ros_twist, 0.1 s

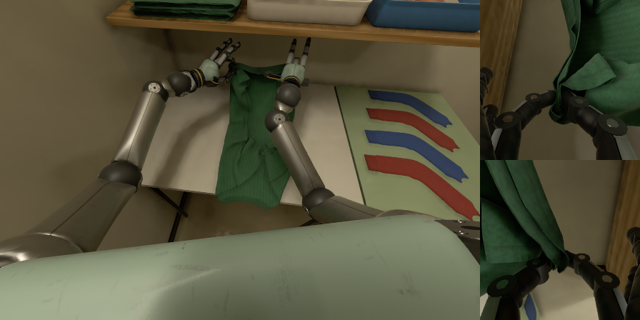R 740 -290 995, 91 -39 -14, 13 -4 99, 0, tips 0 -12 146, 23 77 145, 0 5 148, -23 87 142. L 771 -52 991, 55 -83 -11, -14 4 -99, 0, tips 0 8 146, 23 -77 145, 0 -10 147, -23 -79 145. Base. Head -6 59. Camera 122 -7 1362, 51 -6 -86, -11 -99 0

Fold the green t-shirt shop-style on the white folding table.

right_twist: {linear: {x: -0.026, y: 0.018, z: 0.000}, angular: {x: 0.00, y: 0.00, z: 0.03}}
right_gripper: {position: 0.000}
right_thumb: {thumb_x: 0.000, thumb_y: 0.000, thumb_z: 0.000}
right_index: {index_x: 0.000, index_y: 0.000, index_z: 0.000}
right_middle: {middle_x: 0.000, middle_y: 0.000, middle_z: 0.000}
right_ring: {ring_x: 0.000, ring_y: 0.000, ring_z: 0.000}
left_twist: {linear: {x: -0.036, y: 0.022, z: 0.002}, angular: {x: 0.00, y: 0.00, z: 0.03}}
left_gripper: {position: 0.000}
left_thumb: {thumb_x: 0.000, thumb_y: 0.000, thumb_z: 0.000}
left_index: {index_x: 0.000, index_y: 0.000, index_z: 0.000}
left_middle: {middle_x: 0.000, middle_y: 0.000, middle_z: 0.000}
left_ring: {ring_x: 0.000, ring_y: 0.000, ring_z: 0.000}
cmd_vel: {linear: {x: 0.042, y: 0.013}, angular: {z: -0.04}}
head: {pan: 0.00, tilt: 0.00}
